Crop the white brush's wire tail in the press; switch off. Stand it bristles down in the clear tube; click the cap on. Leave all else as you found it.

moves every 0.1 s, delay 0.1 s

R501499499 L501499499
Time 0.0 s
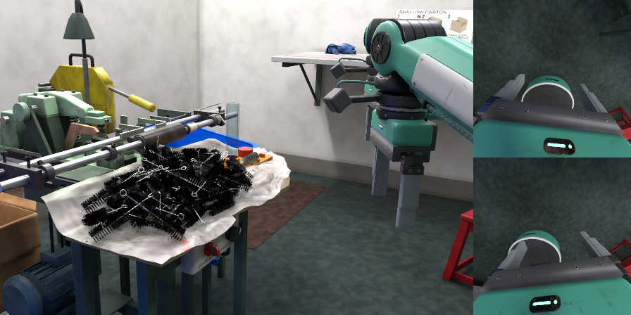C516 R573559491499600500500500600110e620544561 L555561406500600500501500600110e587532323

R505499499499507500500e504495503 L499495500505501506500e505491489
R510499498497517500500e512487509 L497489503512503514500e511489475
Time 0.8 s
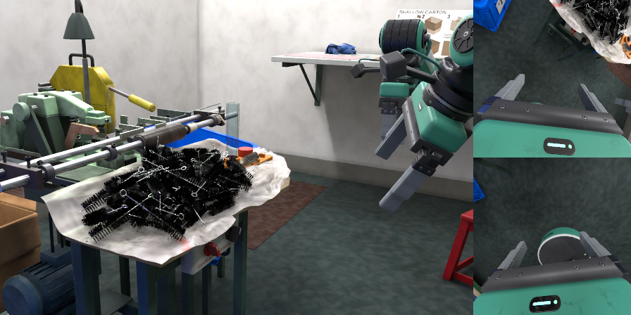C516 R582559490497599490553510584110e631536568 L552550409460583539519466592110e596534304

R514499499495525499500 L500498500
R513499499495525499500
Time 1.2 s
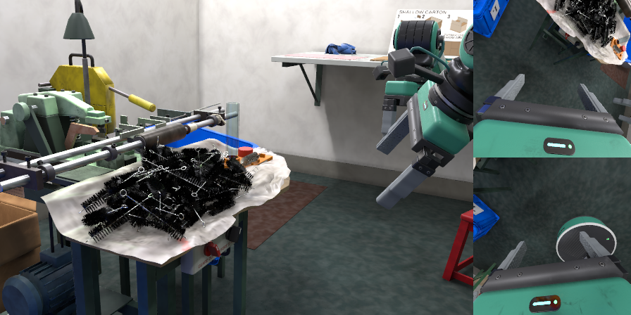C516 R587559489493599484580515558110e638535571 L552549409458581541521465591110e597536302

hold
hold
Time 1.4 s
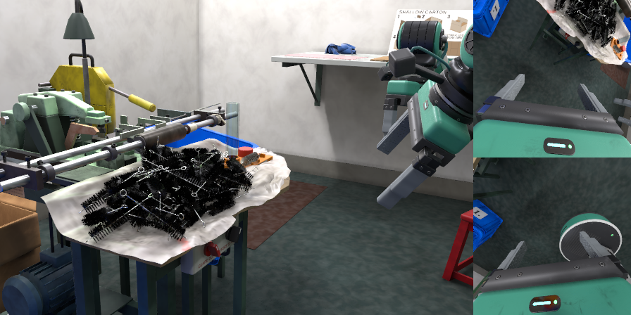C516 R588559489493598483582515555110e639536572 L552549409458581541521465591110e597536302

hold
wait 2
R502498499 L502499499
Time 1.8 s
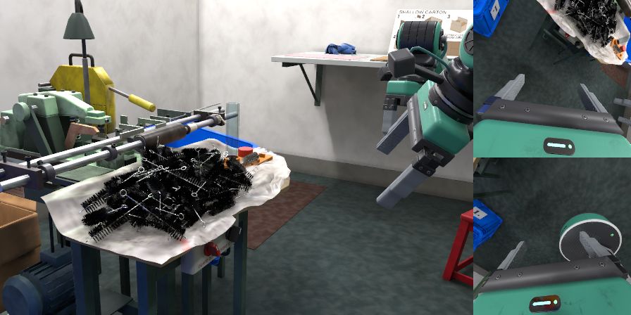C516 R588559489493598483582515555110e639536572 L552549409458581541521465591110e597536302

hold
L501498499
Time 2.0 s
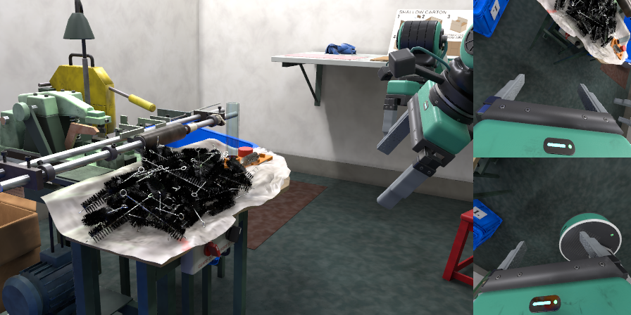C516 R588559489493598483582515555110e639536572 L552549409458581541521465591110e597536302

hold
hold
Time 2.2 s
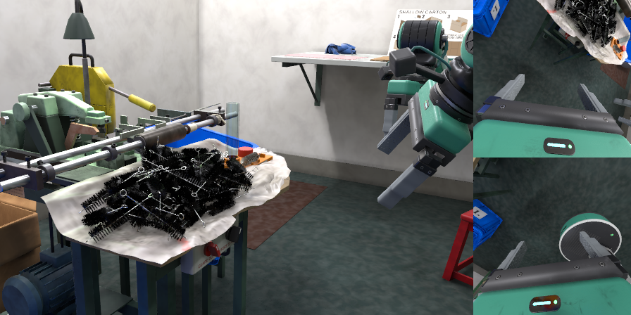C516 R588559489493598483582515555110e639536572 L552549409458581541521465591110e597536302

hold
B501496502
B502489504
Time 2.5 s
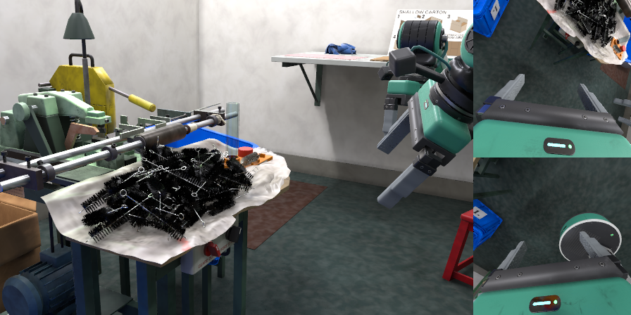C516 R588559489493598483582515555110e639536572 L552549409458581541521465591110e597536302

B503482507
B505475509
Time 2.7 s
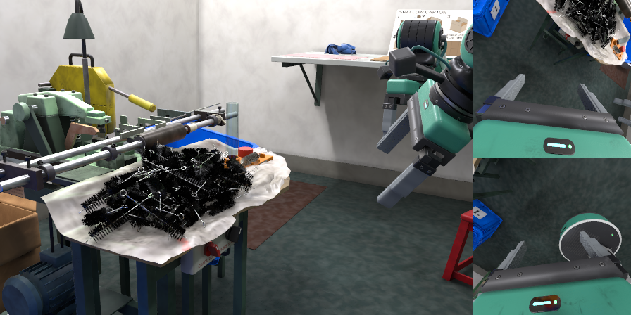C516 R587558490493598484582515556110e638536574 L552549409458581541520464591110e597536303

B506468512
B508461515
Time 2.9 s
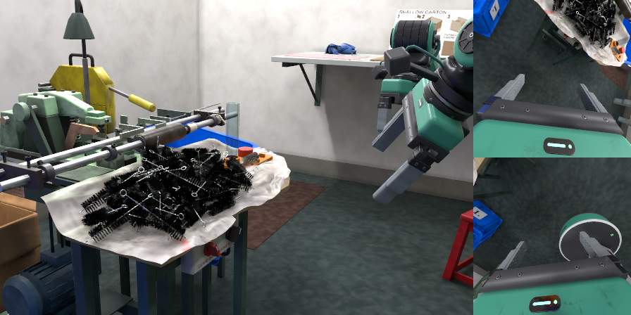C516 R585558494493598483581515557110e635536578 L551549413457581540519464591110e598536307

B509456517
B510451519
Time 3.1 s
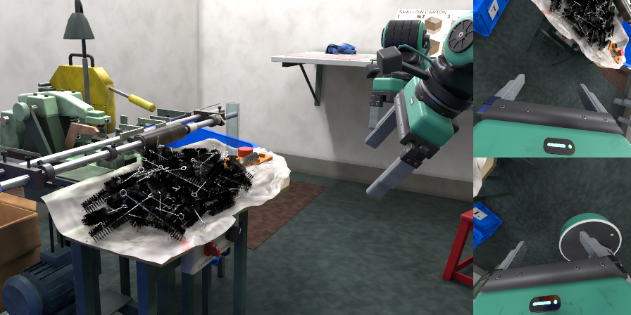C516 R582558500493598483580515558110e630536585 L550549418456581539517464592110e599536313

B511446520
B512442522
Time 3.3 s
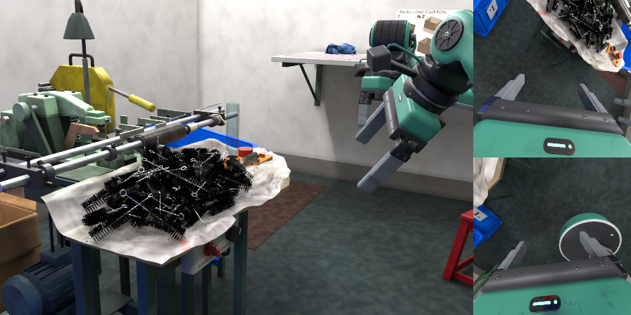C516 R578559507494598483578515561110e623536594 L547549424455581538515465592110e600536321

B513438524
B513434525
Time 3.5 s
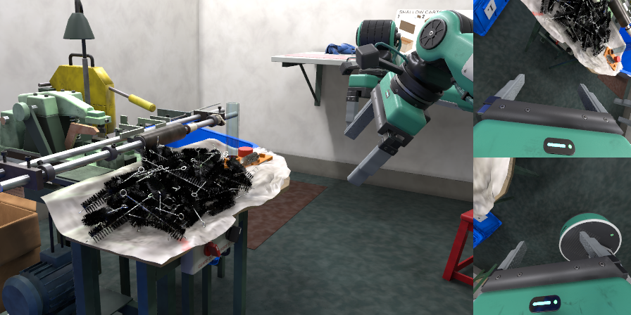C516 R573559516494598483576515563110e615536604 L545549432454581537512465593110e601536331

B514432526
B515431527
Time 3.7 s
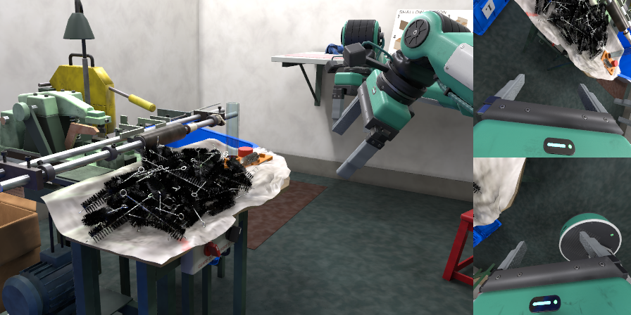C516 R566559525495598483574515566110e605536615 L542549440452581535508465593110e601536341

B515429527
B514431526
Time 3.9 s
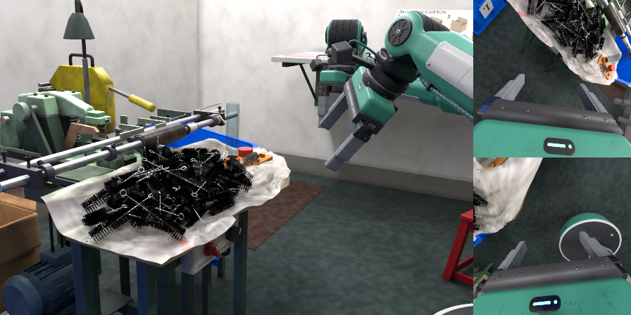C516 R559558535496598482571515569110e594536626 L538549449451581533504465593110e602536353

B514431527
B514432526
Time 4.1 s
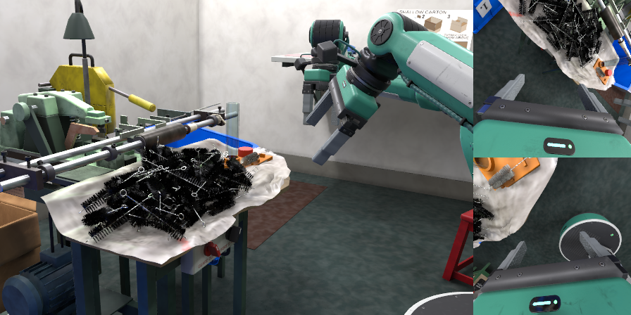C516 R551559545497598482568515572110e583536637 L534549458450581531500465594110e601536364

B514434525
B513437524
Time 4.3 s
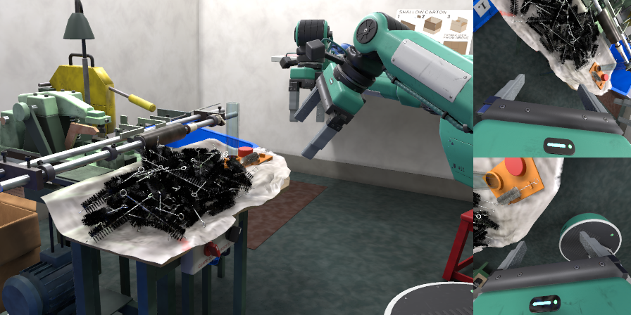C516 R544559554497598482565515574110e571536647 L530549466449581529496465593110e601536375

B512441522
B511445521
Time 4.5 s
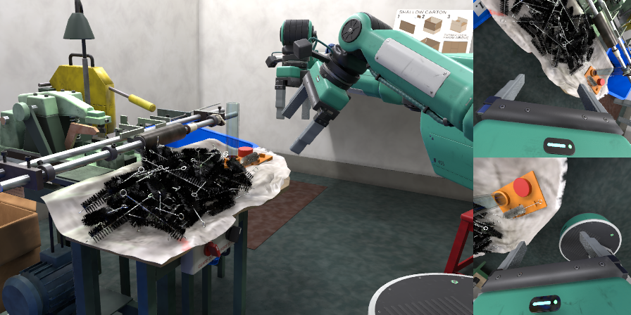C516 R536559562498598482562515577110e560536656 L525549474448581527493465593110e600536386

B510451519
B509456517
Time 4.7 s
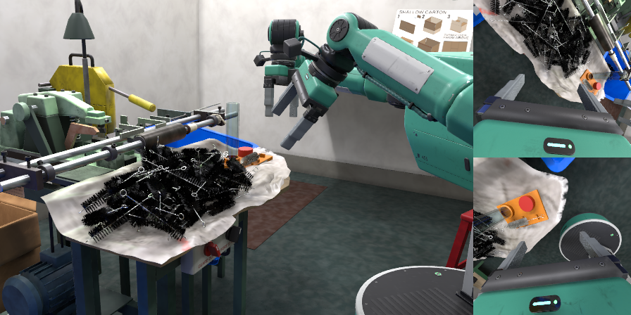C516 R529559569499598482560515579110e550536664 L521549481447581525490465593110e599536395

B508461515
B507467513
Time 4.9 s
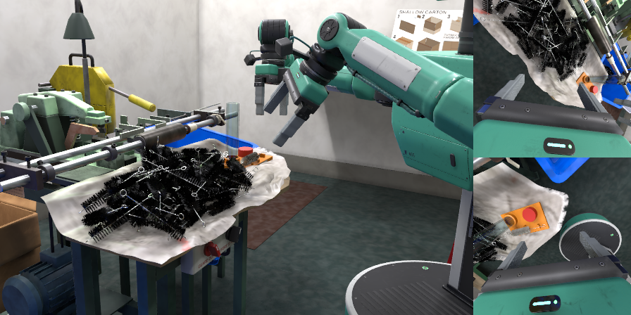C516 R523559574499598482558515580110e542536670 L518549486446581524488465593110e597536402

B505475510
B503481507
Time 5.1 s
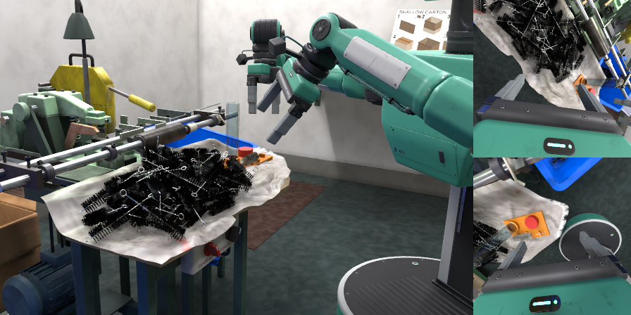C516 R518559578500598482556515581110e535536674 L515549490446581522486465592110e596536407

B502488504
hold
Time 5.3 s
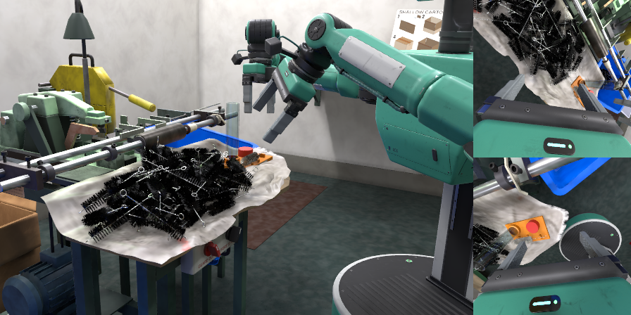C516 R516559580500598482555515582110e531536676 L513549492445581522485465592110e596536411

hold
hold
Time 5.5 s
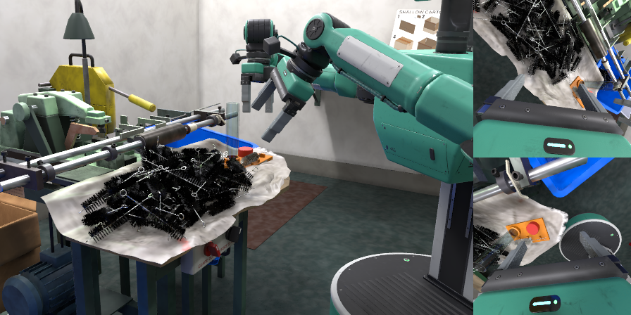C516 R515559581500598482555515582110e530536677 L513549493445581522484465592110e596536412

hold
hold
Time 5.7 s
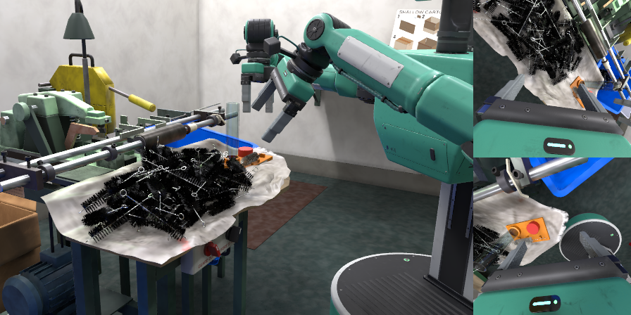C516 R515558581500598482555515582110e530536677 L513549493445581522484465592110e596536411

hold
hold
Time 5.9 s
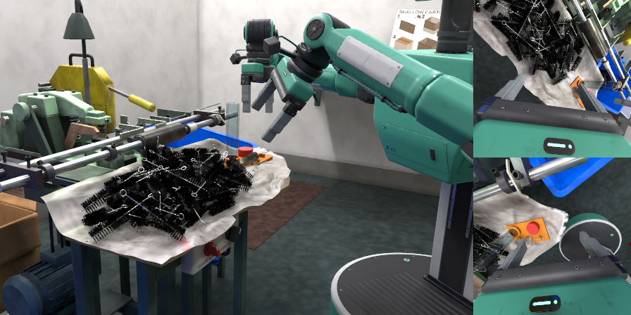C516 R515559581500598482555515582110e530536677 L513549493445581522484465592110e595536412

hold
Le504489498
Le508476497
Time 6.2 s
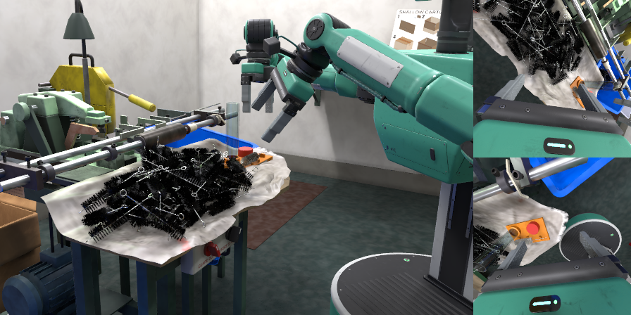C516 R515559581500598482555515582110e530536677 L513549493445581522484465592110e595536412

Le510470497
Le510471498
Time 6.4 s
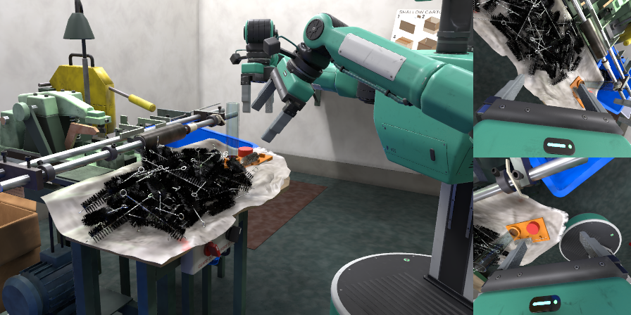C516 R515559581500598482555515582110e530536677 L513549493445581522484465592110e597530411

Le509471500
Le509472501
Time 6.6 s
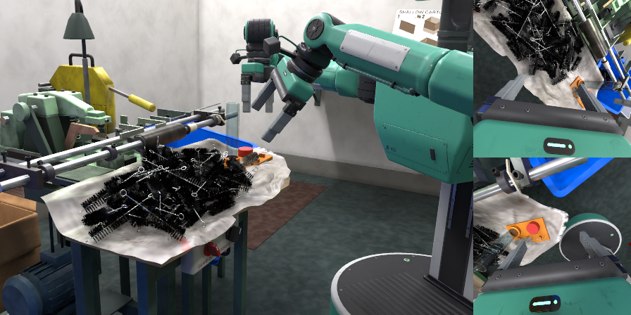C516 R515559581500598482555515582110e530535677 L513549493445581522484465592110e599524410

R503501499499506500460 L502507494501501504460e515486495
R506505498497517499460 L503525484504503511460e527516482
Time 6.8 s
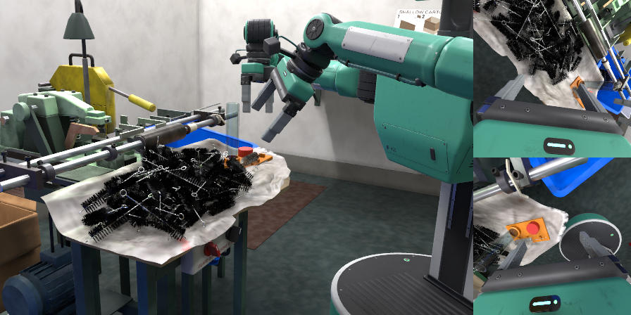C516 R515559581500598482556515582110e530535677 L513549493445580522485464592110e601517411

R507507493496525498460 L504538474506505516460
R505507485496528497460 L505541465507505518460
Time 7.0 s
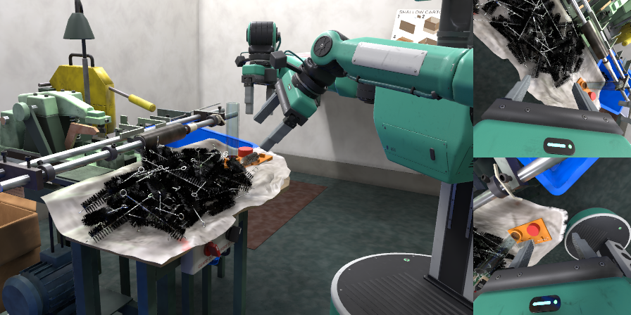C516 R516560581498598479568517571069e531536678 L513556489438574526491460591076e607520407

R502508481496528498470 L505540460507504518463
R500508480495527498500 L504539459506503518500
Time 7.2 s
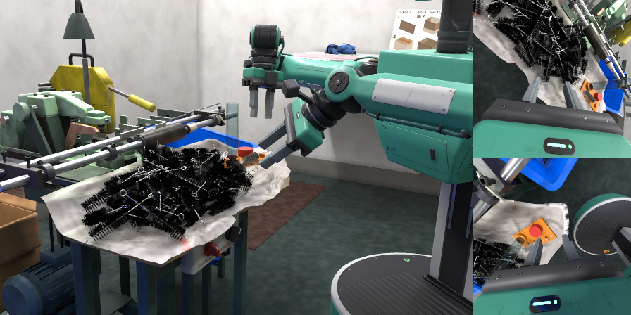C516 R517562577495597477582517555033e531536678 L514566480429563532500455589037e618530401

R500508480495527498500 L504540459506503519500
R500508481495527498500 L505540458507504519500
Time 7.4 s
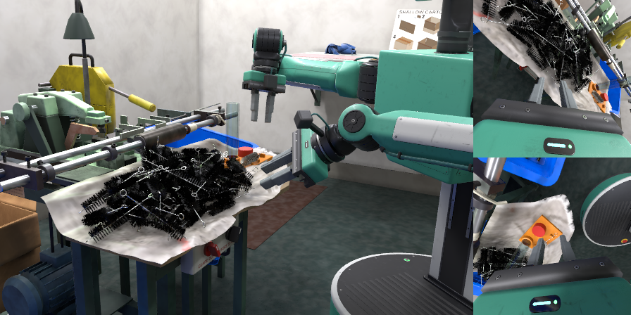C516 R517564572492596475592517536032e529537676 L515574471422551536509452587032e629539397

R500508481495527498500e490499487 L504539460507504519500
R500508481495527498500 L500536465507503519500
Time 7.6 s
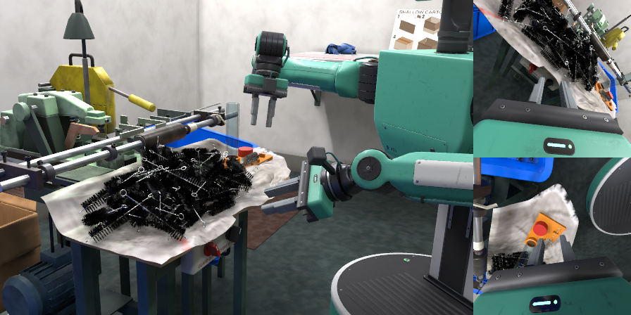C516 R517566568488596473597517516032e527537673 L516583462417538541518449584032e639546395

R500508481495527498500 L494535474506503518500
R500508482495527497500 L485534486505503516500
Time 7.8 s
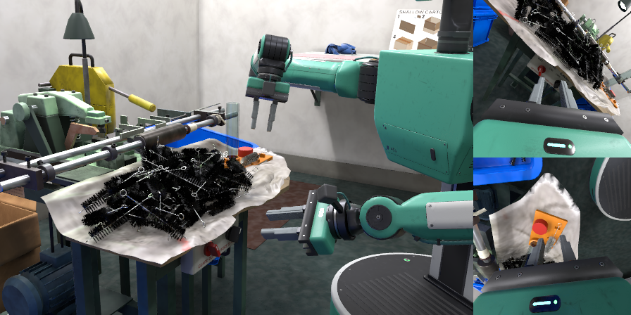C516 R517568564484595473599515495032e525537670 L515592455414524545527448581032e644551395

R500508481495528497500 L474534501505503514500
R500508481496528498500 L463531515505502513500
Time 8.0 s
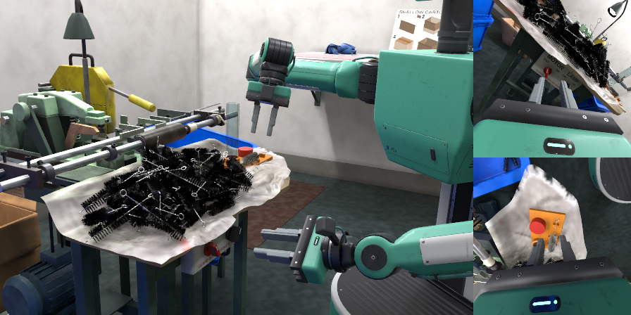C516 R516570560481594473596512474032e522538666 L511599453413513548536449578032e641556396

R500506486496522499500 L465523519504501511500
R500502494498511499500 L482510512
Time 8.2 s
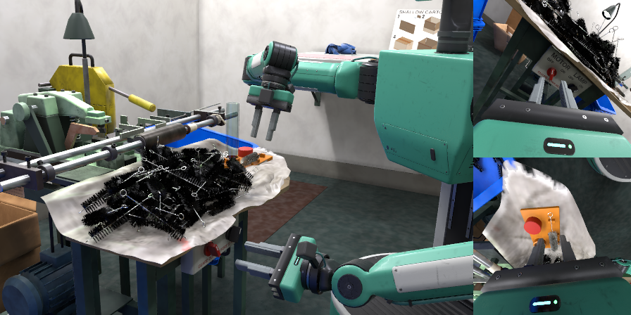C516 R516572555477594474589510456032e518538661 L503606457413503550542450576032e632565399

hold
hold
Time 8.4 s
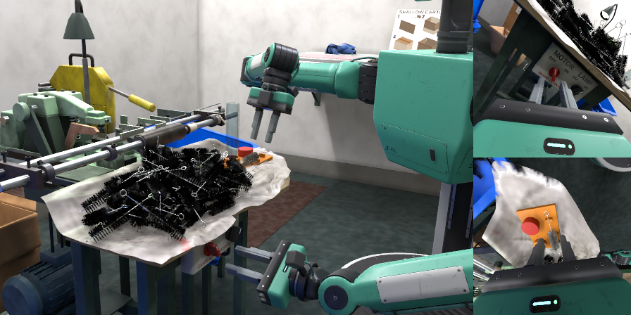C516 R516572554476594475586509450032e517538659 L500608458413500550543450575032e627570402

R501500500
hold
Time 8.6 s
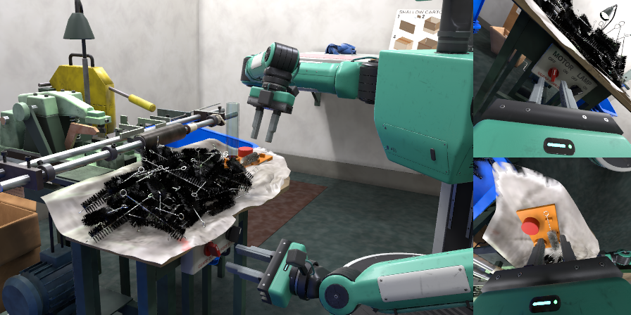C516 R516572555476594475586509450032e517538659 L500608458413500550543450575032e627570402

L500499501
L499498501
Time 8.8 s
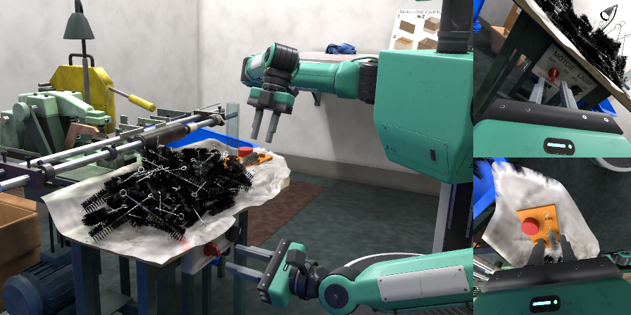C516 R516572554476594475586509450032e517538659 L500608458413500549543450575032e627570402

R500500501 L499498501
hold
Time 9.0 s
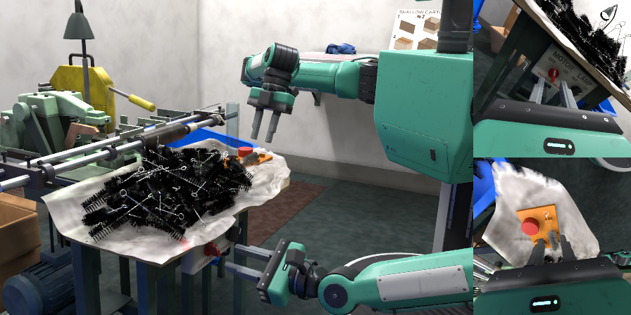C516 R516572554476594475586509450032e517538659 L500608459413500549543450575032e627570402

hold
hold
R499510501500499500484
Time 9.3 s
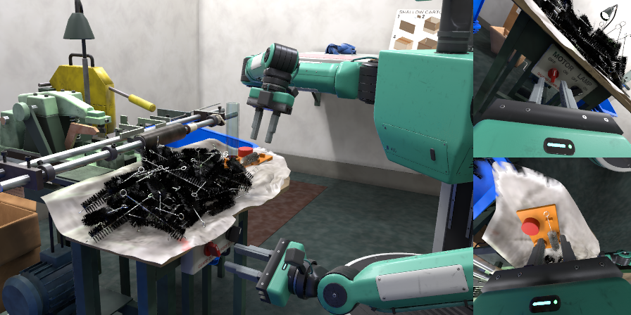C516 R516572555476594475586509450032e517539659 L500608459413500549543450575032e627570402

R497521502500498500500e503508505
R498524502500498500500
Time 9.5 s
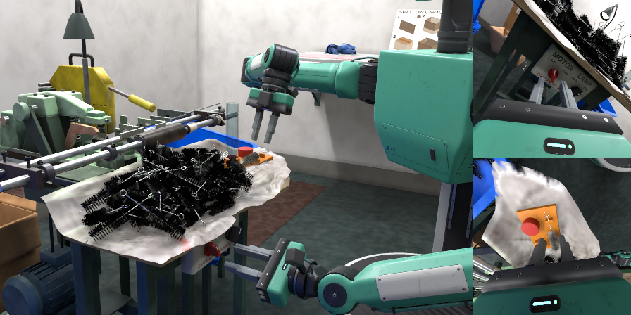C516 R516574555476594475587509451017e517539659 L500607459413500549543450575032e627570402

R500520502
R501513501
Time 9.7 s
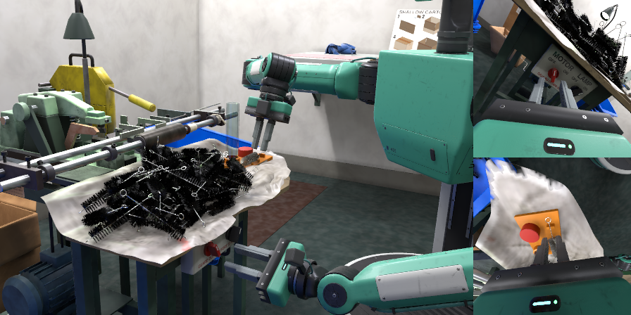C516 R515580555477594474587509452016e518541660 L500608459413500549543450575032e627570402

R501506500
hold
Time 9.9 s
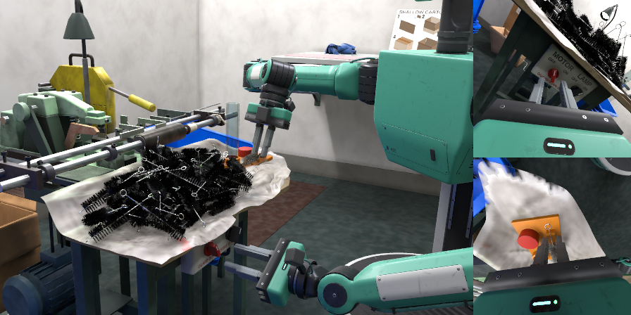C516 R515583555477594474588509452016e518543661 L500608459413500549543450575032e627570402

hold
R500499501500500500484
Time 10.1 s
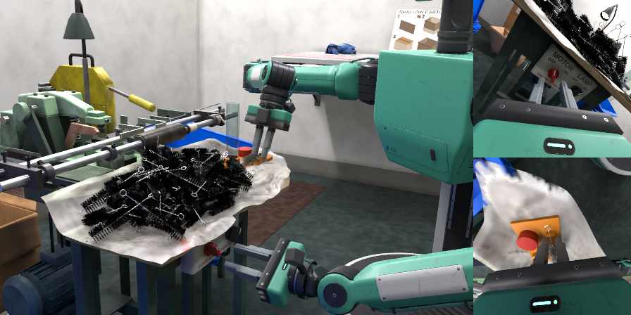C516 R515584555477594474588509452016e518543661 L500608459413500549543450575032e627570402

hold
hold
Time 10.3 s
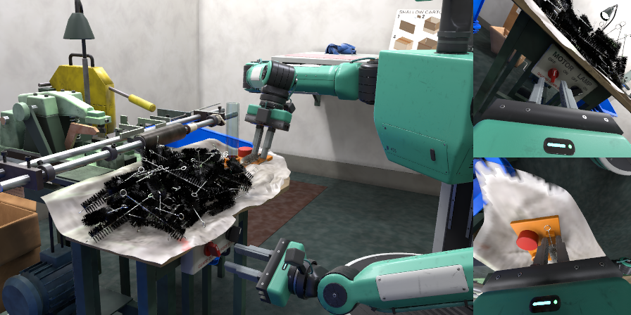C516 R515584555477594474588509453012e518543661 L500608459413500549543450575032e627570402

hold
hold
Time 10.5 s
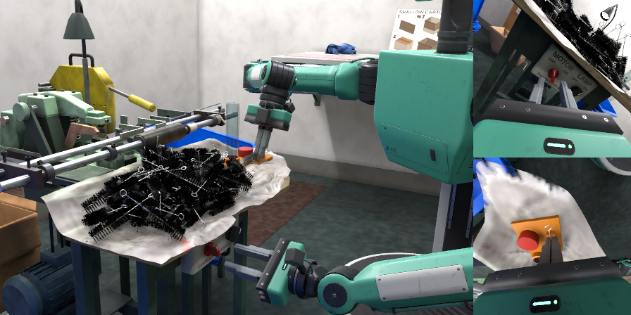C516 R515584555477594474588509452001e519543661 L500608459413500549543450575032e627570402

hold
R501500500
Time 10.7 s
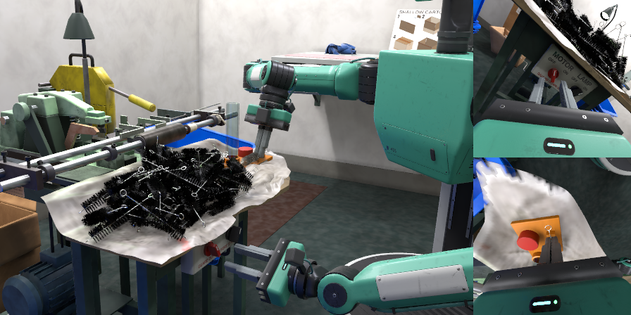C516 R515584555477594474588509452001e519543661 L500608459413500549543450575032e627570402

R501498500
R501481500
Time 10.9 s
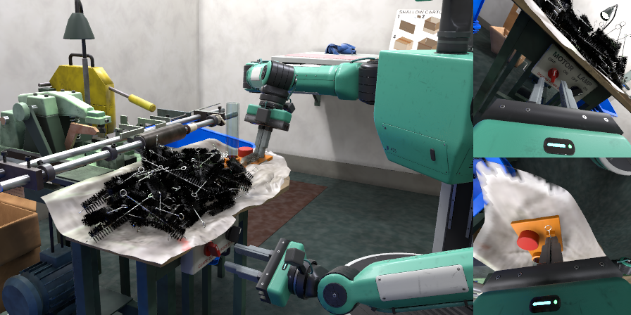C516 R515584555477594474588509452001e519543661 L500608459413500549543450575032e627570402

R501459499
R502447499
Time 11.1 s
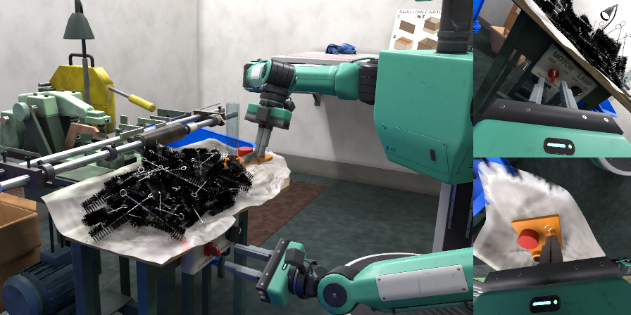C516 R515581555477594474588509452001e518542661 L500608459413500549543450575032e627570402

R503445499e497472494
R502446499e497473492
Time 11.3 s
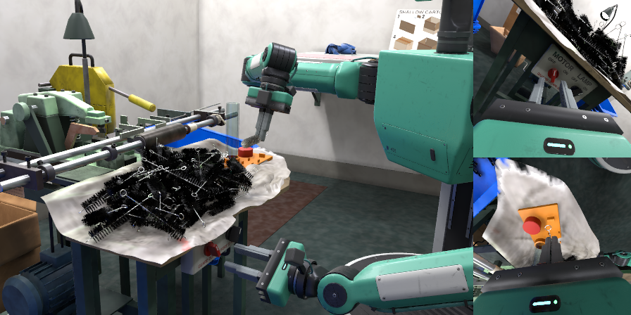C516 R515569555477594474588509452001e517537659 L500608459413500549543450575032e627570402

R501446499e497475491
R496452501
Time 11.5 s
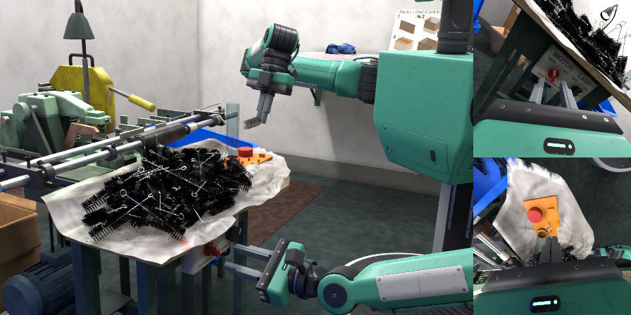C516 R516557555477594474588509452001e517531658 L500608459413500549543450575032e627570402

R489459502501500500500
R475474504504500499500
